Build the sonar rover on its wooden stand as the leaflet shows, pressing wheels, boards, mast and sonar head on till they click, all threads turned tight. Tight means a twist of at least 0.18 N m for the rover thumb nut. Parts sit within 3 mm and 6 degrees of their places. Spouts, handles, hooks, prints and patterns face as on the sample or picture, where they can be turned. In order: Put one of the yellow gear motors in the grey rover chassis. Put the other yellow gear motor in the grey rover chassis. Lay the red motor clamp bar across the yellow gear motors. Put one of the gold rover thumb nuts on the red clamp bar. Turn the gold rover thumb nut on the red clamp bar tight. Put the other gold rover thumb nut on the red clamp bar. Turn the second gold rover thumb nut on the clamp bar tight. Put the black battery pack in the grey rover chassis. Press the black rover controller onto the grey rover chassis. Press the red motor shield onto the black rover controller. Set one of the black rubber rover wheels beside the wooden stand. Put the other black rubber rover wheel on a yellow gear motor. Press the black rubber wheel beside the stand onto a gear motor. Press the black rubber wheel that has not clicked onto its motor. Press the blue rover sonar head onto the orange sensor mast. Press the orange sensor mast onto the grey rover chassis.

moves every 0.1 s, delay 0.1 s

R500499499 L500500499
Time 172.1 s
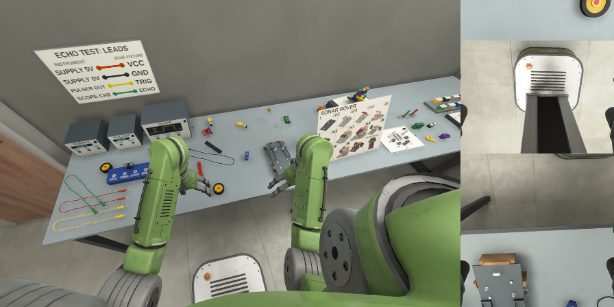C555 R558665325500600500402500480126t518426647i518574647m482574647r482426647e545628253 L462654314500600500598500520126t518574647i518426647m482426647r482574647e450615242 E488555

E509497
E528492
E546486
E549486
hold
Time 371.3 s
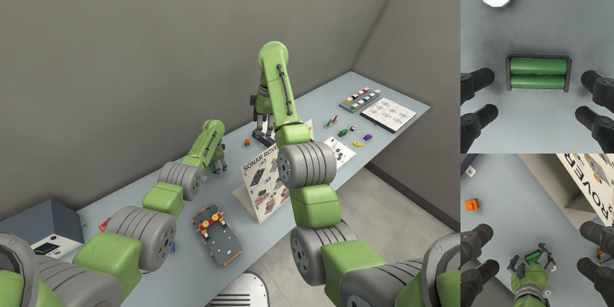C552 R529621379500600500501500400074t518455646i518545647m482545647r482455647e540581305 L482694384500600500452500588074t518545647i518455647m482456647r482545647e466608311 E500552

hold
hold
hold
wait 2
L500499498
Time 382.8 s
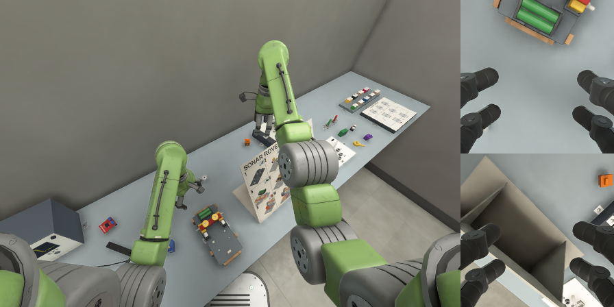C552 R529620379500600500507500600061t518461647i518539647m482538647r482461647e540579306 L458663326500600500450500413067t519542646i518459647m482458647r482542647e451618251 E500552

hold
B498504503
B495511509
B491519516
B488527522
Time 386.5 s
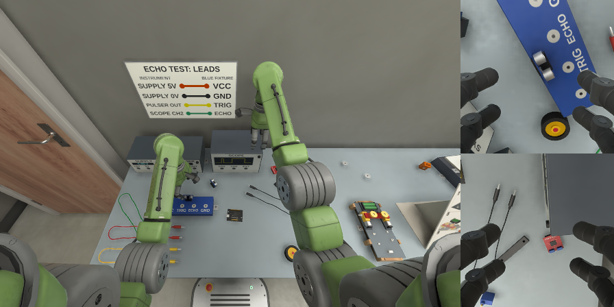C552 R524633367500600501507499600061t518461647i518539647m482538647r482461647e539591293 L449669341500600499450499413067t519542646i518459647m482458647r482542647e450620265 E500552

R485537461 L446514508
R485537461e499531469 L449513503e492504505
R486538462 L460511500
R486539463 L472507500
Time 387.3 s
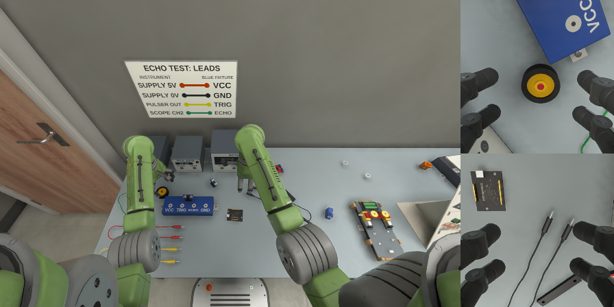C552 R513662339500600500507500600061t518461647i518539647m482538647r482461647e540610269 L425675344500600500450500413067t519542646i518459647m482458647r482542647e444621270 E500552

R487536464 L500499499
R488534466
R490526474
R493518482
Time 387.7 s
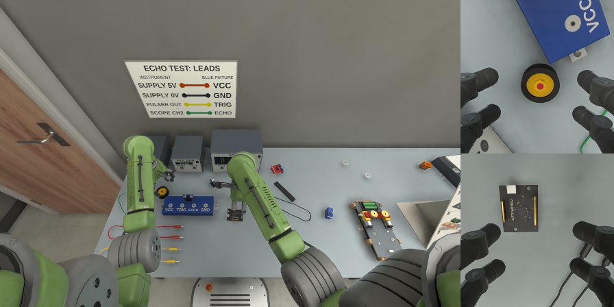C552 R508677324500600500507500600061t518461647i518539647m482538647r482461647e543617256 L425675345500600500450500413067t519542646i518459647m482458647r482542647e444621270 E500552

R497509491
hold
hold
hold
hold
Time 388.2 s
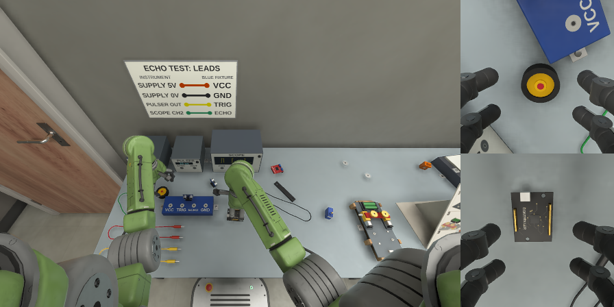C552 R507680322500600500507500600061t518461647i518539647m482538647r482461647e544618254 L425675344500600500450500413067t519542646i518459647m482458647r482542647e444621270 E500552

hold
R501499499
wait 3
R498506498500501500500
R496514496
R496521496
R496525497501501500500
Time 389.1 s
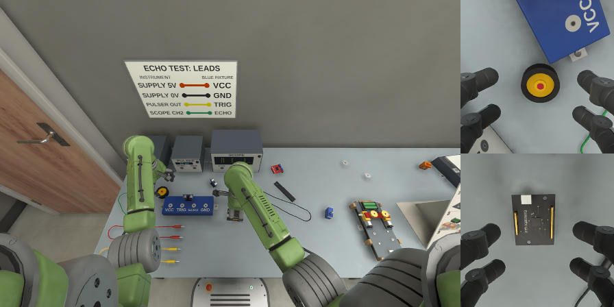C552 R506684321500600500508500600061t518461647i518539647m482538647r482461647e544620254 L425675345500600500450500413067t519542646i518459647m482458647r482542647e444621270 E500552

R497525498
R499521498
R500515499500500500500
R501510498
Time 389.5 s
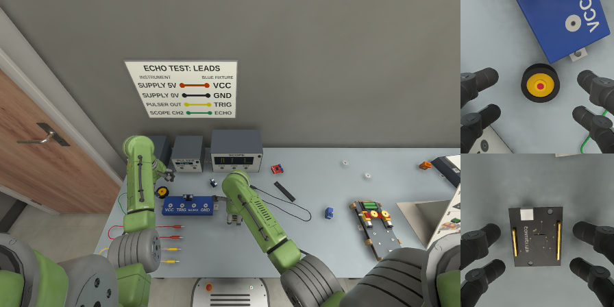C552 R505693321500600500509500600061t518461647i518539647m482538647r482461647e543623254 L425675344500600500450500413067t519542646i518459647m482458647r482542647e444621270 E500552

R501505499
hold
hold
hold
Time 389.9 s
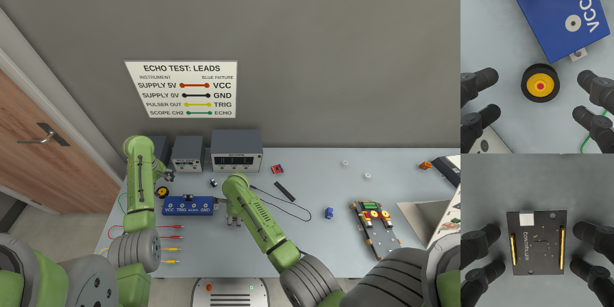C552 R505695321501600500509500600061t518461647i518539647m482538647r482461647e543623254 L425675344500600500450500413067t519542646i518459647m482458647r482542647e444621270 E500552

Rt500506500i500494500m500494500r500506500
Rt500511500i500489500m500489500r500511500
Rt500512500i500488500m500488500r500512500
Rt500504499i500495499m500495499r500505499
Rt500506498i500490497m500490497r500510497
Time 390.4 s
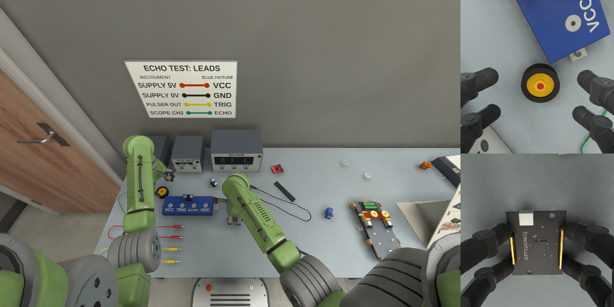C552 R505695321500600500509500600043t518471647i518530647m482530647r482470647e543623254 L425675344500600500450500413067t519542646i518459647m482458647r482542647e444621270 E500552

Rt500507498i500489497m500489497r500511497
Ri500490498r500510498
hold
Rr500510498
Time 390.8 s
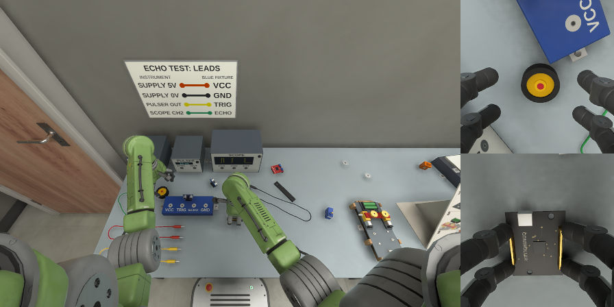C552 R505695321500600500509500600040t519472646i518528646m482528646r482470646e543623254 L425675344500600500450500413067t519542646i518459647m482458647r482542647e444621270 E500552

hold
hold
R500492499
R501484500
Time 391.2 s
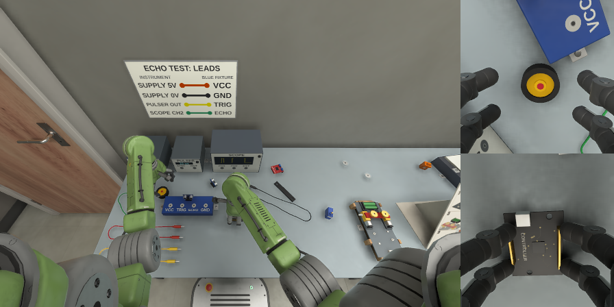C552 R505694321501600500509500600035t519475646i518527646m482528646r482470647e543623254 L425675344500600500450500413067t519542646i518459647m482458647r482542647e444621270 E500552

R505476503
R512471506t500505499i500492498m500491498r500511498
R522467514t500497501i500505502m500505502r500496502
R530467520i500506502e502494509
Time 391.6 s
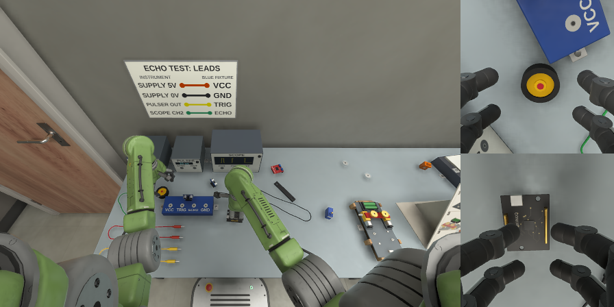C552 R509683324500600500509500600024t519479645i518519645m482519644r482481645e544619255 L425675345500600500450500413067t519542646i518459647m482458647r482542647e444621270 E500552

R527476518e501500509 Le500501501
hold
R504498501
hold
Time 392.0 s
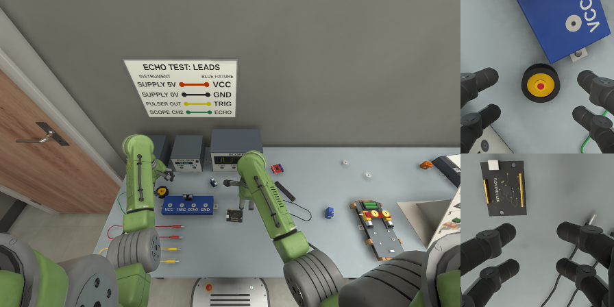C552 R516676328500600500509500600034t519475646i518525646m482525646r482475647e544618257 L425674344500600500450500413067t519542646i518459647m482458647r482542647e444621270 E500552

hold
R494501494500499500500t500494500i500506500m500506500r500494500e500495498 Le500494500
R488502490500498500500t500489500i500512500m500511500r500489500e499495496
R480504484500496500500t500488500i500513500m500513500r500487500e499498493
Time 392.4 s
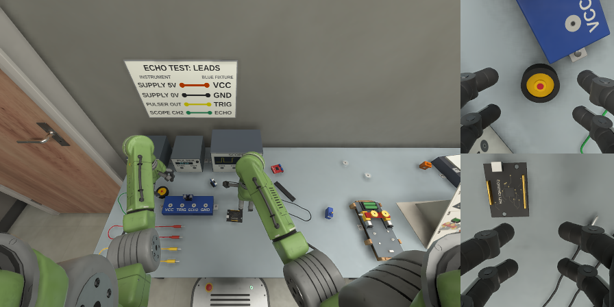C552 R514678327500600500507500600045t519469646i518530646m482530647r482470647e544619256 L425675345500600500450500413067t519542646i518459647m482458647r482542647e444621270 E500552

R476507479500494500500m500509500e499503492
R478505481500495501500e500502493
R485503487500497501500e500501496
R492502493e500501499
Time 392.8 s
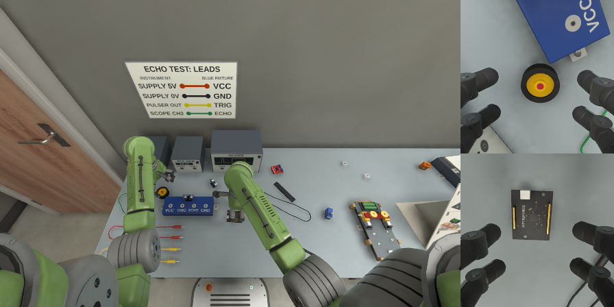C552 R505680320500600500501500600061t519461646i518539646m482539647r482461647e544619253 L425675345500600500450500413067t519542646i518459647m482458647r482542647e444621270 E500552

hold
hold
R501499499
R501500499
R500506498500502500500
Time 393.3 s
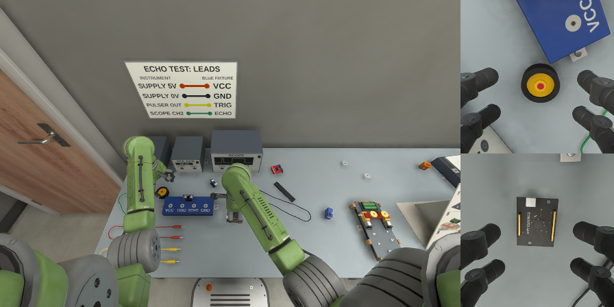C552 R505681320500600500501500600061t519461646i518539646m482539647r482461647e544619253 L425675344500600500450500413067t519542646i518459647m482458647r482542647e444621270 E500552

R500513498500504500500
R500521498500505500500
R501525499500505500500
R500525499
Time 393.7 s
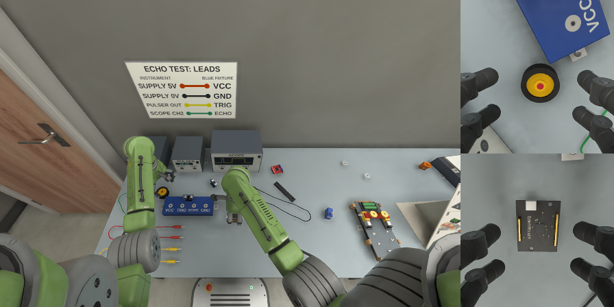C552 R504687319500600499506501600061t519461646i518539646m482539647r482461647e544622253 L425675345500600500450500413067t519542646i518459647m482458647r482542647e444621270 E500552

R501521500
R500515499
R501510499
hold
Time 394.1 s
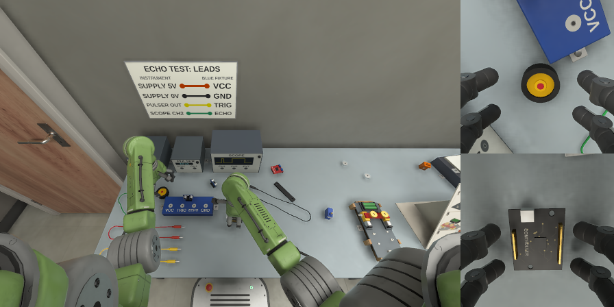C552 R504695319500600499508501600061t519461646i518539646m482539647r482461647e544624254 L425675344500600500450500413067t519542646i518459647m482458647r482542647e444621270 E500552

hold
R500499499
R500500499
Rt500503500i500497500m500497500r500503500
Rt500508500i500492500m500492500r500508500
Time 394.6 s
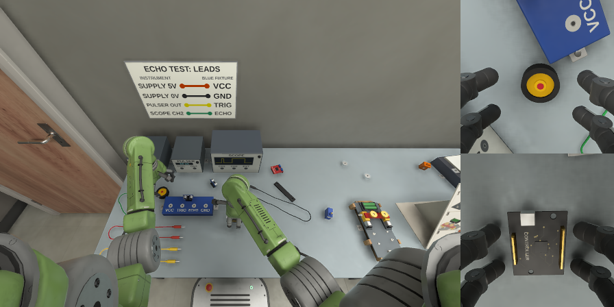C552 R504696319500600500508500600061t519462646i518539646m482538647r482461647e544624254 L425675344500600500450500413067t519542646i518459647m482458647r482542647e444621270 E500552

Rt500512500i500488500m500488500r500512500
Rt500501500i500498500m500498500r500502500
Rt500504500i500493499m500493499r500507499
Rt500508498i500488497m500488497r500512497
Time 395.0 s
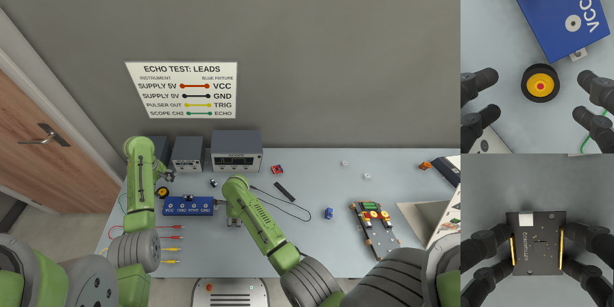C552 R504696319500600500508500600046t519469646i518531646m482531647r482469647e544624254 L425675344500600500450500413067t519542646i518459647m482458647r482542647e444621270 E500552

Rt500511498i500485497m500485497r500515497
Rt500508498i500488497
Rr500514497
hold
Rm500489497
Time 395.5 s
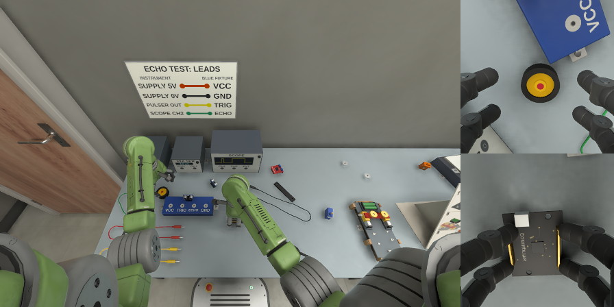C552 R504696319500600499507500600033t519477645i518526646m482527646r482469647e544624254 L425675345500600500450500413067t519542646i518459647m482458647r482542647e444621270 E500552

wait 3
R500500499
hold
hold
R500493499
R501485500
R507478504i500491498r500515496
R515475508
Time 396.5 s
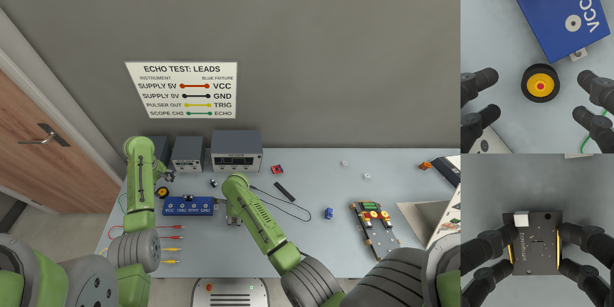C552 R505691320500600500507500600032t519477645i518525645m482527646r482469647e544623253 L425675344500600500450500413067t519542646i518459647m482458647r482542647e444621270 E500552

R527474515
R536475521500499500500
R543477525
R546478526m500490498
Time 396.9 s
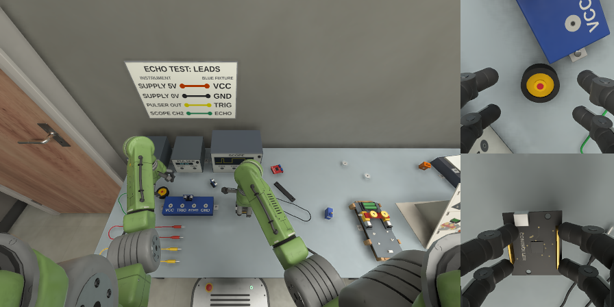C552 R518681328499600500507500600028t519478644i518522645m482522645r482475645e545619256 L425675345500600500450500413067t519542646i518459647m482458647r482542647e444621270 E500552

R547480525t500506499i500490498m500490498r500513497
R547481525t500496502i500507503m500507503r500493503
R546482523501499499500
R530487514e504500512 Le500499501
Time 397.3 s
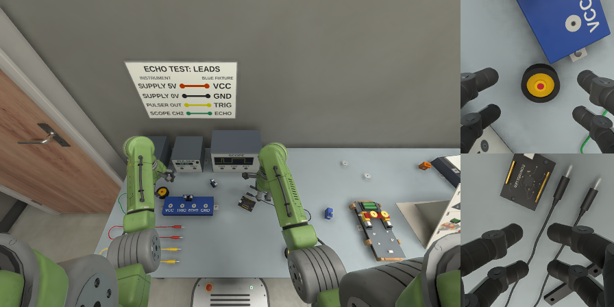C552 R537673338499600500506500600028t519477646i518522646m482522646r482478646e547617262 L425675344500600500450500413067t519542646i518459647m482458647r482542647e444621270 E500552

R512494504
hold
hold
R496501498500503500500t500496500i500504500m500504500r500496500
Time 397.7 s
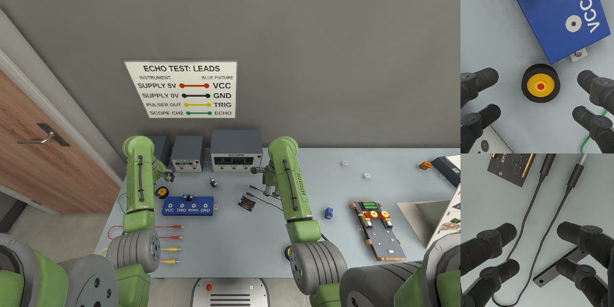C552 R541671340500600500506500600034t519475646i518525647m482525647r482475647e548617263 L425675344500600500450500413067t519542646i518459647m482458647r482542647e444620270 E500552

R491502497500507500500t500490500i500510500m500510500r500490500
R481506494500511500500t500490500i500510500m500510500r500490500
R471509491500515500500
R464513489500516500500
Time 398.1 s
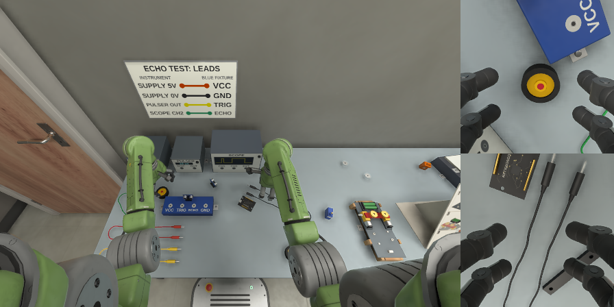C552 R533674338500600500520500598053t519465646i518534647m482534647r482466647e546617262 L425675344500600500450500413067t519542646i518459647m482458647r482542647e444620270 E500552

R462515488500515500500
R470515489500512500500
R480512493500508501500
R490507496
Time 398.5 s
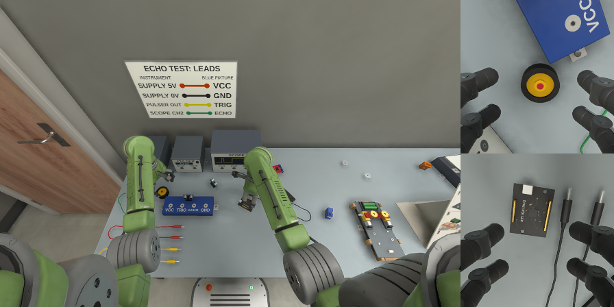C552 R521680334501600500537500593055t519465646i518535647m482535647r482465647e544618261 L425675344500600500450500413067t519542646i518459647m482458647r482542647e444620270 E500552

R497502498
hold
hold
hold
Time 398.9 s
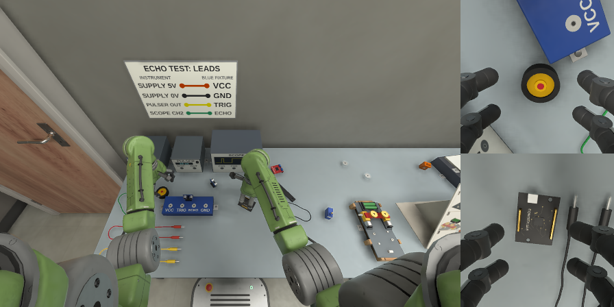C552 R520680334500600500537500593055t519465646i518535647m482535647r482465647e544618260 L425675344500600500450500413067t519542646i518459647m482458647r482542647e444620270 E500552

hold
R500507499
R501514499500501500500
R501522498
R501525498
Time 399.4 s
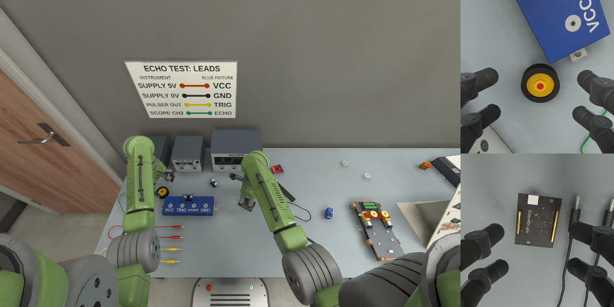C552 R520684334500600500538500592055t519465646i518535647m482535647r482465647e544620261 L425675344500600500450500413067t519542646i518459647m482458647r482542647e444620270 E500552

R500525499
R500521499501500500500
R500515499
R500509499
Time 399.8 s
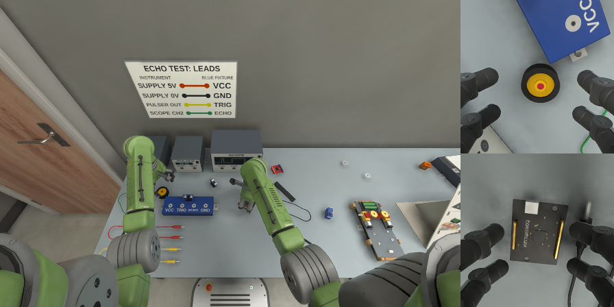C552 R520694333500600500538500592055t519465646i518535647m482535647r482464647e544623261 L425675344500600500450500413067t519542646i518459647m482458647r482542647e444620270 E500552

R501505499
R501502499
hold
Ri500501500
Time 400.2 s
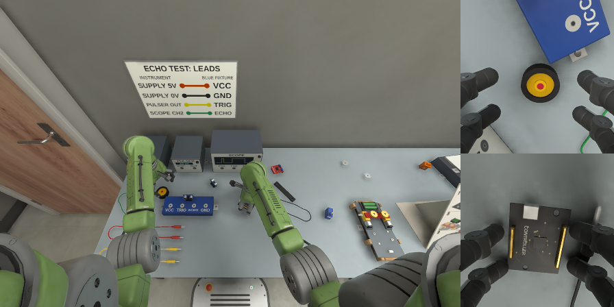C552 R520696334500600500538500592055t519465646i518535647m482535647r482464647e544623261 L425675344500600500450500413067t519542646i518459647m482458647r482542647e444620270 E500552

Rt500506500i500493500m500493500
hold
Ri500495500m500493499
Ri500497500m500493499
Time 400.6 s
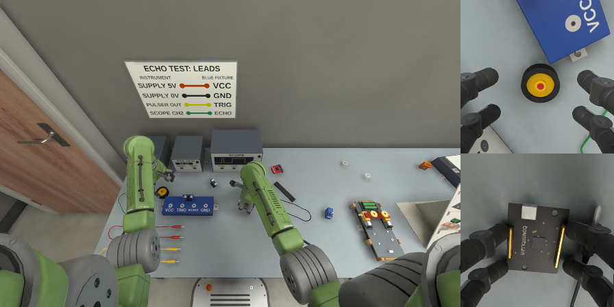C552 R520696334500600500538500592046t519469646i518531647m482529646r482464647e544623261 L425675344500600500450500413067t519542646i518459647m482458647r482542647e444620270 E500552

Rt499502501m500495500
Rt499503501m500499501
Rt499504501m500501501
hold
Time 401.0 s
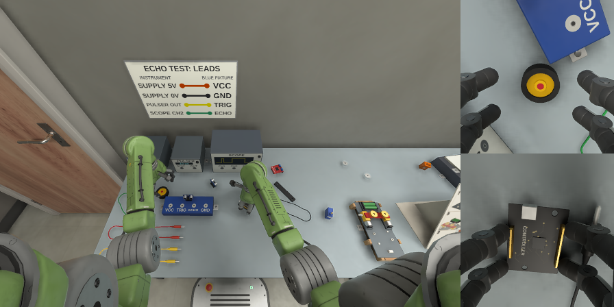C552 R520696334500600500538500592045t518470648i518531647m482527647r482464647e544623261 L425675344500600500450500413067t519542646i518459647m482458647r482542647e444620270 E500552

Rt501501499m500501500
Rt501500497m500501499
Rt502500497
Rt501501497
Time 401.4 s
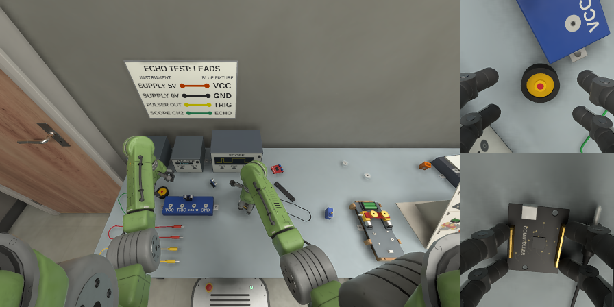C552 R520696334500600500538500592045t519469646i518531647m482528646r482464647e544623261 L425675344500600500450500413067t519542646i518459647m482458647r482542647e444620270 E500552

Rt500502499
Rt499504501m500498501
Rt498504503
Rt497504503
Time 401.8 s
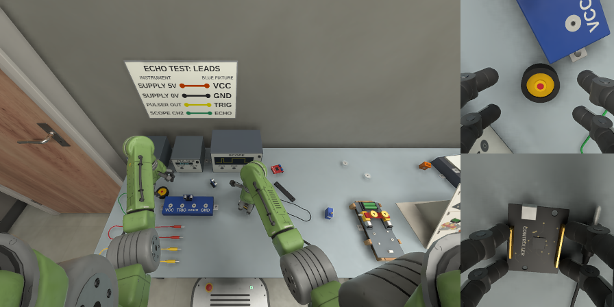C552 R520696334500600500538500592044t519471646i518531647m482527647r482464647e544623261 L425675344500600500450500413067t519542646i518459647m482458647r482542647e444620270 E500552

Rt498504503m500498500
Rt499504501m500497499
Rt501503499m500495498
hold
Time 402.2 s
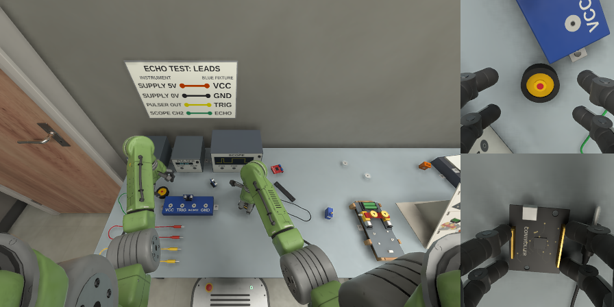C552 R520695334499600500538500592044t517471649i518532647m482527647r482464647e544623261 L425675345500600500450500413067t519542646i518459647m482458647r482542647e444620270 E500552

hold
hold
hold
R500493499
R501485499
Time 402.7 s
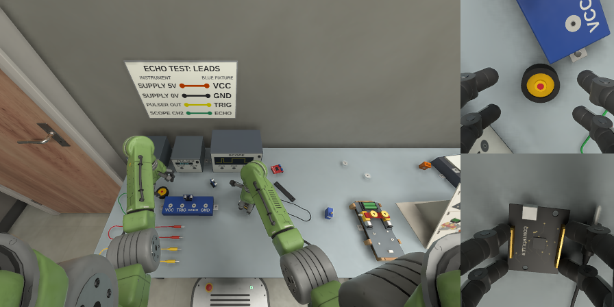C552 R520696334500600500538500592044t518471648i518531647m482526646r482464647e544623261 L425675345500600500450500413067t519542646i518459647m482458647r482542647e444620270 E500552

R506476502500499499500t500500498m500500501
R514470504500497500500t501499497
R526467507500495500500t501498497
R537466508500494500500t501501497
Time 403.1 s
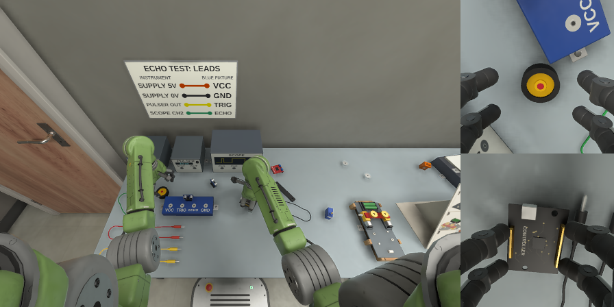C552 R523687334500600500536500593045t518469646i518531647m482527647r482464647e545620260 L425675344500600500450500413067t519542646i518459647m482458647r482542647e444620270 E500552

R544468509500494500500t500503499
R547469508500494500500t500502501e508494506
R549470507500494499500t499501502e508500508 Le500500501
R550471505500493499500e509498509
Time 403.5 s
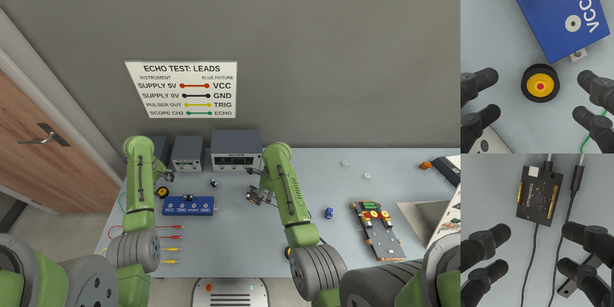C552 R542672339499600500527500596042t519471645i518529647m482526647r482464647e548616262 L425674344500600500450500413067t519542646i518459647m482458647r482542647e444620270 E500552

R550472502500493499500e510493509
R551472500500494499500e511493509
R551473497500494499500e512497510 Le500500501
R552475495499494499500e513494509
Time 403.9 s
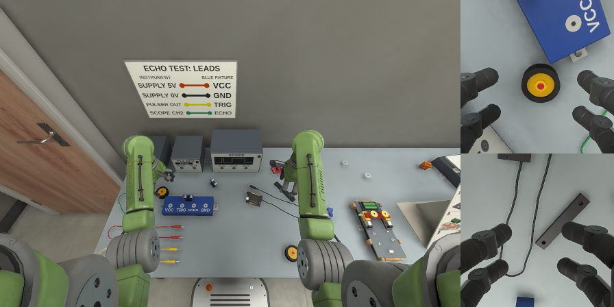C552 R560662340500600501519499598042t518471646i518529647m482526647r482464647e552615264 L425674344500600500450500413067t519542646i518459647m482458647r482542647e444620270 E500552

R552476493499494499500e514492509
R552478492500494499500
R553482488500493500500
R553484486500493500500
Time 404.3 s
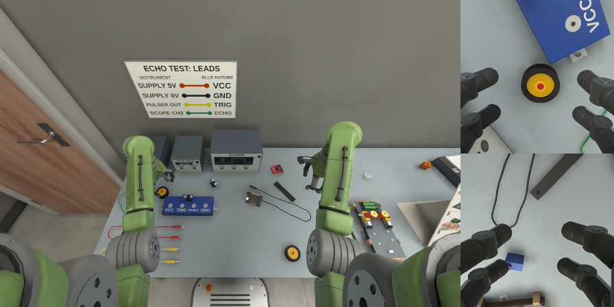C552 R584651337500600501509500600042t518471646i518529647m482526647r482464647e559611268 L425675344500600500450500413067t519542646i518459647m482458647r482542647e444619270 E500552

R553488483500494499500
R553493480500494499500
R552500476500494499500
R549506474500494499500
